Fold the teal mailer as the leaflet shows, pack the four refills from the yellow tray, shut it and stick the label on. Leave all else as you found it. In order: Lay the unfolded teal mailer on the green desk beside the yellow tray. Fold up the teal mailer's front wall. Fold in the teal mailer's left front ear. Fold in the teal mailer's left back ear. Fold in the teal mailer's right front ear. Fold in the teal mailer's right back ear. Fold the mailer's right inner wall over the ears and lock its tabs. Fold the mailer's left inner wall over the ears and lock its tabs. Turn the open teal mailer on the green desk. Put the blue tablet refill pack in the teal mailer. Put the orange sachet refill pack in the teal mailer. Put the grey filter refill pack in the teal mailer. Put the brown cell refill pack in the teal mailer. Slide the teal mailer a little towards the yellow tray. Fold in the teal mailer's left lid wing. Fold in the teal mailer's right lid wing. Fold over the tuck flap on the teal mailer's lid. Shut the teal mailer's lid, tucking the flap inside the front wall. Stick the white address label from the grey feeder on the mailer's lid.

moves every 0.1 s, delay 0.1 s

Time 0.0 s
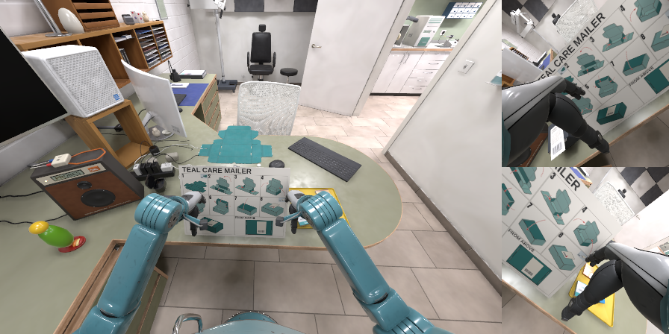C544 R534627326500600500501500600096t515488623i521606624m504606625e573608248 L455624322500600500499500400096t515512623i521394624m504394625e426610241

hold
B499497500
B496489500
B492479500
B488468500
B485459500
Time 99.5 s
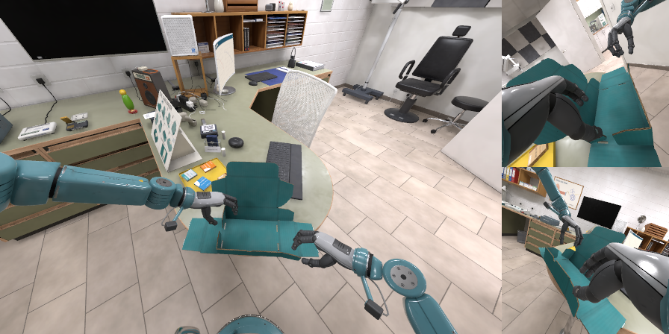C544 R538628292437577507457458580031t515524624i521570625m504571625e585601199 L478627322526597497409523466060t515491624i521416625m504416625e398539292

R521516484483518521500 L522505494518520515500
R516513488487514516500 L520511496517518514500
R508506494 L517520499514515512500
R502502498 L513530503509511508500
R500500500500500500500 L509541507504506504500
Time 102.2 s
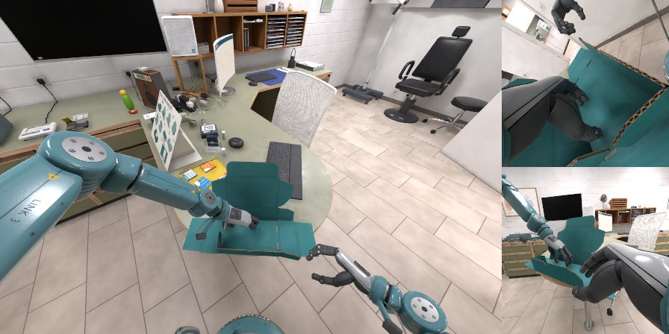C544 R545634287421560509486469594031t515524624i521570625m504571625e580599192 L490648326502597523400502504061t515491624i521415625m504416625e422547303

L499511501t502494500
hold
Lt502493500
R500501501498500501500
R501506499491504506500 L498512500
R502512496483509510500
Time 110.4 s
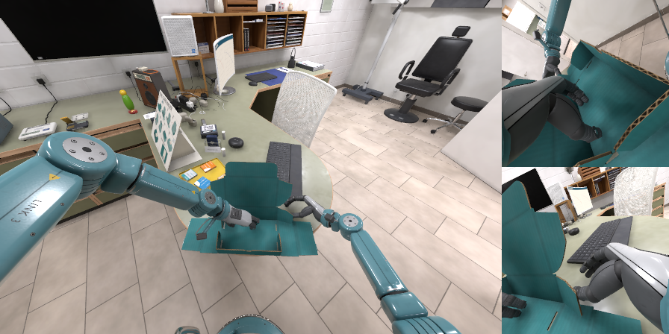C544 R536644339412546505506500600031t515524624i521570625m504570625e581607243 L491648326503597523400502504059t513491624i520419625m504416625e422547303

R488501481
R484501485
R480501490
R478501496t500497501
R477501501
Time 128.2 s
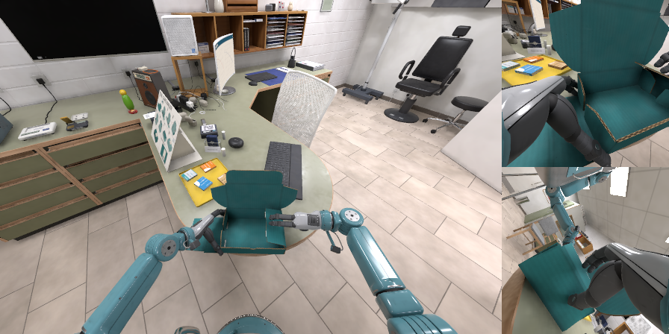C544 R524634321429563530430431480062t515508624i522584625m504585625e579607247 L475649319570572498497500400096t513526615i521377612m504384618e416608228

Ri499500500 Lm500506502
Rt502505501 Lt503488505m500506502
Rt501506500m500499500 Lt503490504i500504502m500505502
Rt502509500i500498500m500498500 Lt504493503i500503502m500504502
Lt504495502i500501501m500502501
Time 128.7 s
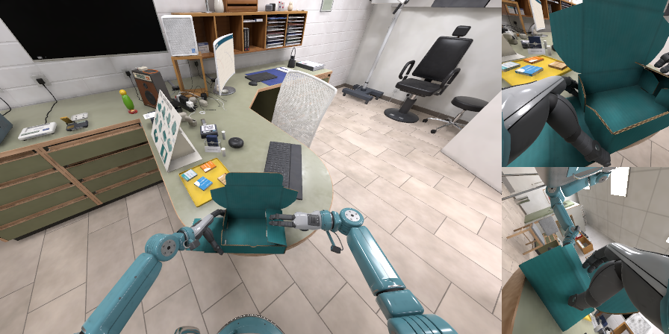C544 R524634321429563530430431480062t514508624i521585625m504584625e579607247 L475649319570572498497500400096t513524616i521378613m504386619e416608228

Lt503497502
Lt500499501i500501500m500501500
Rt502507500 Lt499500500i500501500m500500499
Rt502506500i500499500 Lt499501499i500499499m500499499
Rt501504500m500501500 Lt500502498i500498498m500498498
Rt501503500i501500500 Lt499502499i500497498m500497498
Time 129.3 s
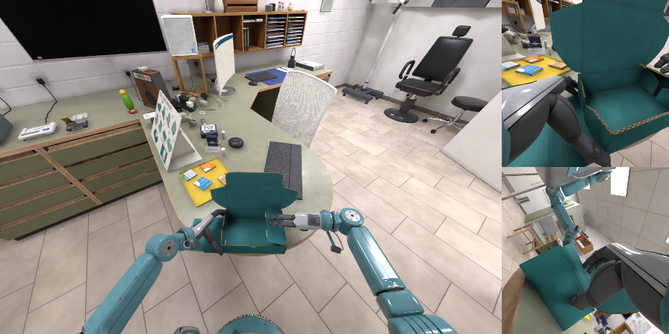C544 R524635321429563530430431480060t514508624i521585625m504583625e579607246 L475649319570572498498500400096t512526615i521377612m504384618e416608228

Lt501507494i500497497m500490493
Lt503510490i500496497m500489492
Ri500499500 Lt504509490i500496497m500488491
Rt501504500i500498500m500499500 Lt503504495i501496497m500494496
Li501498499
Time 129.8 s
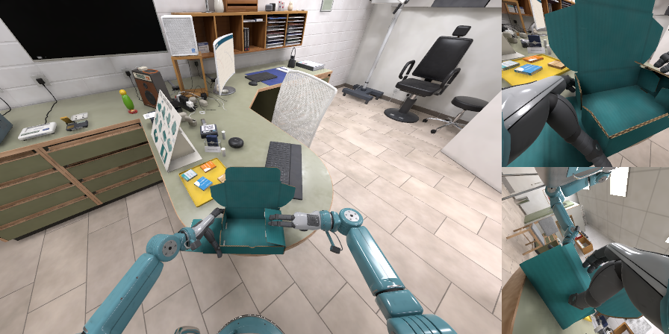C544 R524635321428563530431431480061t514509624i521587625m504584625e579607246 L476649319570571498498500400096t514536606i521371607m504371608e416608228

L503501501500499501500t502501499
Rt501502500 L505502502t502501499i500501501
L506501501500499500500
Rt501502500i500499500 L507499500t503500500
Rt501502500 L508497500t503500501
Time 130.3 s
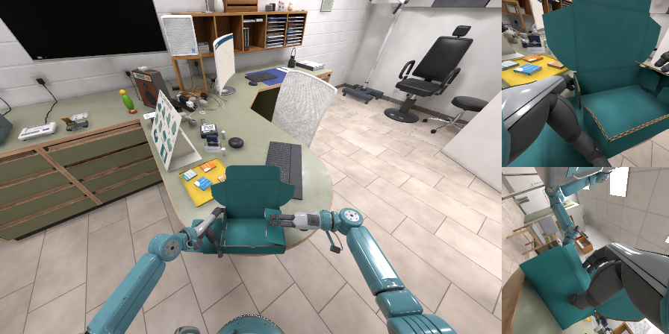C544 R524634321429563530431431480060t514509624i521586625m504583625e579607247 L477649320569572499498500400096t514537605i521370606m504370608e418609228

L508496500i500501501
L506496500t504500501
Lt505499501
Rt502505501 L504499500t503494507m500506506
Rt502506501i500499500 Lt503488511m500512510
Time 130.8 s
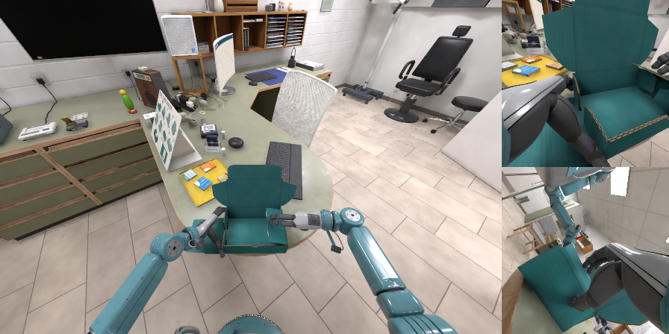C544 R524634321429563531430431480062t513506624i521585625m504583625e579607246 L478648319570572499498500400096t513537605i519369606m504370608e419609228

Lt503491508i502504502m500501500
Rt503510500i500497500m500499500 Lt504496502i501505504m500498497
Rt504512500i500496500m500498500 Lt505500498i502503502m500494494
Lt504499499
Lt504496502i502504503m500501500
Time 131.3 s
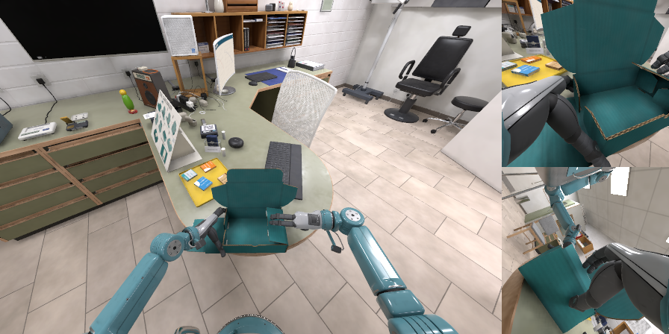C544 R524634321429564531430431480061t512507624i521585625m504582625e579607246 L479648319570572499499500400096t511534608i519372608m504372610e419609228

hold
Rt504510500
Rt503508500i500499500m500501500
Rt503506500
Ri501500500m500502500 L502500499500499500500
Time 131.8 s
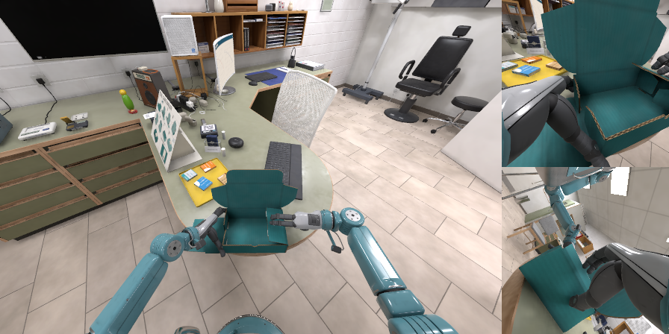C544 R524634321429564531430431480060t512507624i521584625m504581625e579607246 L478648319570572499499500400096t511533608i519373609m504374610e419609228

Rt503505500 L500501499500498500500
Ri500501500 L500501499500498500500
Rt503504501
hold
hold
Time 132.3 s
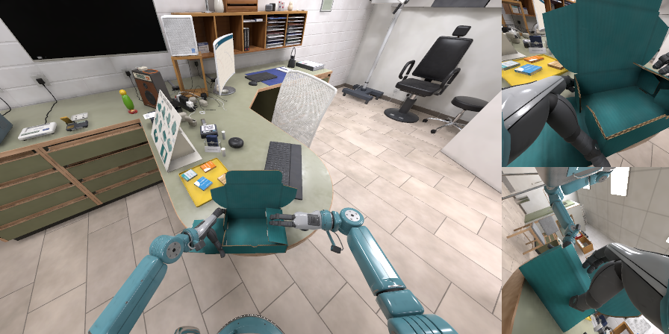C544 R524634321429563531430431480062t512507624i521585625m504583625e579607246 L478649319570572500500500400096t511533608i521373609m504374610e419609227

Rt503506500i500499500
Rt504511500i500496500m500498500
hold
hold
R497501501501499499500t503509500i500498500
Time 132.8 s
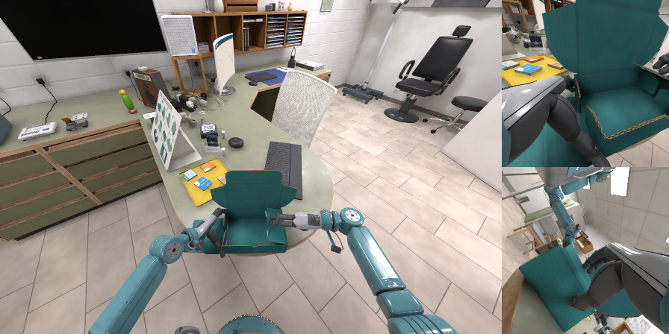C544 R524634321429563531430431480060t512508624i521584625m504581625e579607246 L478649319570572500500500400096t511533608i521373609m504374610e419609227

R496500508508498490500t503510500i500497500
R496500514515498481500
R496502511515502479500
R496506504512507481500
R495508500509511482500t500508500i500496500m500498500
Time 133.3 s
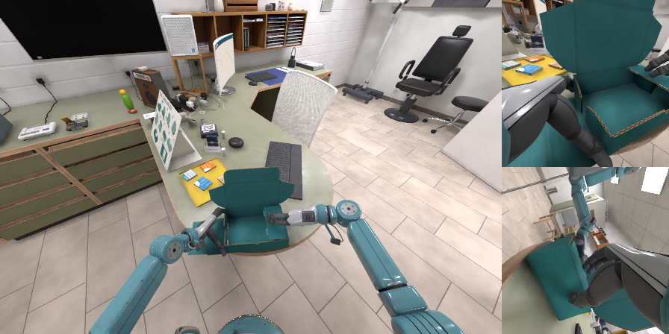C544 R524636326450574545414458472055t515512624i520583625m504581625e581607245 L478648319570572501502500400096t515530610i520373609m504374610e420609226

R495507500507512482500
R497507499506511485500t500507500m500497500
R499508499505509489500
R499508500505507491500t502507500i501496500m500498500
R500508501505506492500i501495500m500498500
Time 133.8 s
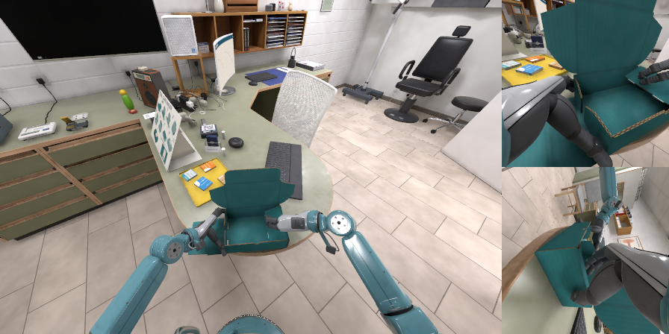C544 R524640326477577560403483485047t514517624i521580625m504578625e581608238 L478648319570572501502500400096t515530610i520373609m504374610e420609226

R501508501505505494500i500495500m500497500
R502508501505504496500t502507499i500494500m500497500
R502507501504502497500t502508499i500494500m500496500
R503506501503502498500t502510498i500494499m500496499
R503505501502502498500t502510498i500493499m500496499
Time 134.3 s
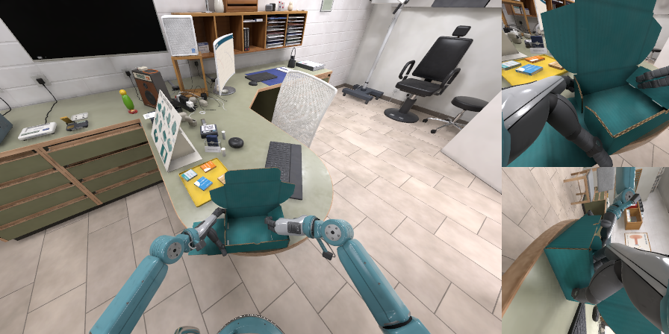C544 R525643327487573567401491490036t515522624i521575625m504573625e580609234 L478648319570572501502500400096t515530611i520374609m504374610e420609226

Rt502511498i499493499m500496499
Ri499492499m500497500
R500500500t503510499i500492499m500497500 L500500500500500500500
Rt503512498i500492499m500497500
Rt503514497i500492498m500496499 Lt500500501
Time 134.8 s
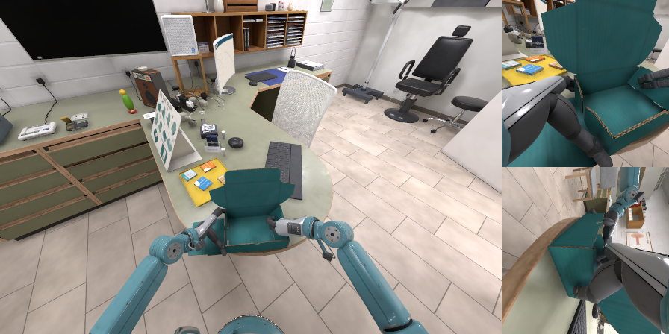C544 R526643327488573568401493491026t515527624i521569625m504568624e580609233 L478648319570572501502500400096t515530611i520374610m504374610e420609226

Rt502515496i500492498m500496499
Rt502515496i500492498m500496499 Lm500500501
Rt502515496i500492498m500497500 Lt501499501
Rt502516496i499492498m500497500 Lt501498501i501502502m500501501
Rt502517495i499492498m500497500
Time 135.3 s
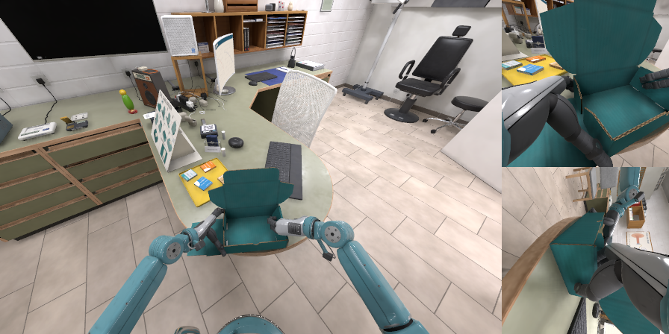C544 R526643327489573568401493491016t516532623i521563624m504563623e580609233 L477648319570572501502500400096t514531611i520374610m504374611e420609226

R499502500501501500500t503518494i500492498m500496499 Lm500501501
R499503499502503498500t503519494i500492498m500496499
R499503498501505495500t503519494i500492498m500496499
R497502498500506494500t504518493i500493498m500496499
R495500498t504519493i500493498m500495499
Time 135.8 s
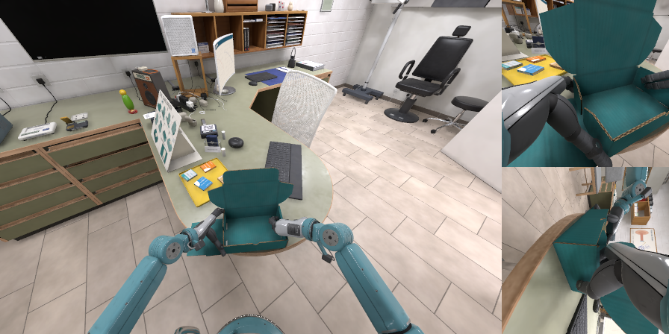C544 R527644328498572570400499497005t515538622i521557623m504559623e577610231 L477648319570572502502500400096t514531611i519374610m504375612e420609226

R495499498t504520492i500492497
R496498499t504521492m500495499
R497498499t504522491i499492497m500494498
hold
hold
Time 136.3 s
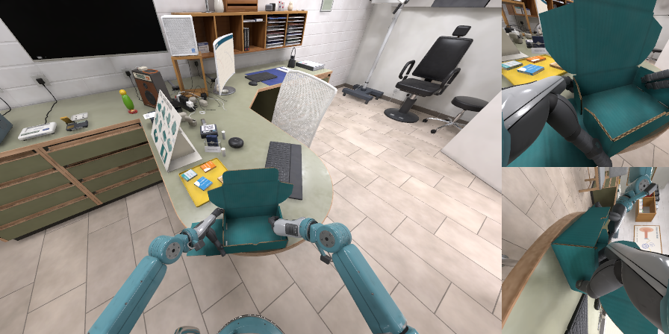C544 R527643327499572569400500498004t515537623i520556623m504557623e576610231 L477648319570572501502500400096t514531611i519374610m504375612e420609226

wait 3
R497502502504498503500t502513496i500496499m501497499
R497505506507495506500t500501500i500499500m500499500
R498507508509494507500t500499500i500501500m500501500 Li502503502
R499508508508495507500t501499500i500502500m499502500
R500506506505497504500i500503500m500503500 Lt500499501
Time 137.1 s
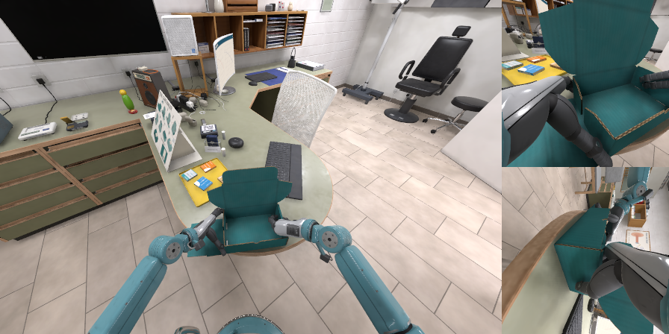C544 R526645330489564576401493492009t513533624i520556623m504557624e581609232 L477648319570571502503500400096t515529612i519375610m504375612e420609226

hold
Rt502503499 Lt500499501
Li501501501m500501501
hold
Rt502504499i500499500
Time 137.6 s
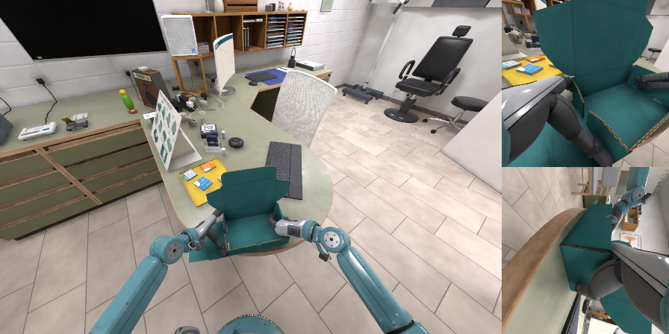C544 R526645331487562578401491490012t514532624i520559623m504560624e582608233 L478648319570572501502500400096t515528613i520376612m504375613e420609226

R499502500t502505498 Lt500499501i501502501
R499504500i500498499
R499507500m500499499 Lm500501500
R499509500t503503499i500504501m500502501
R500509499t502501500i501505502
R500510499t502505499i501502501m500501501
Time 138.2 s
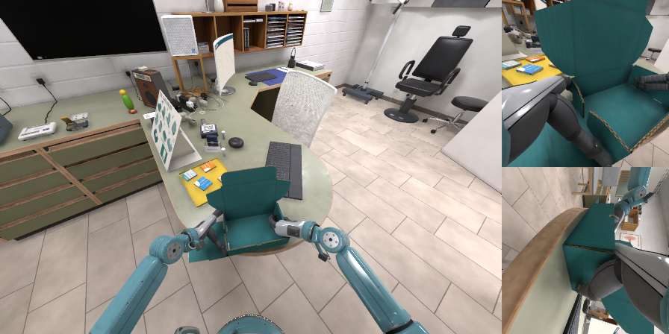C544 R526647332487562577401491490013t514532623i520561623m504561624e581608233 L478648319570572501502500400096t515527614i521378612m504376613e420609227

R500510499t502510498i500496499m501497499
Rt502511498
Rt503510498 Li500501501
Rt503508498
R500508500503499501500t503507499i500498500m500498500
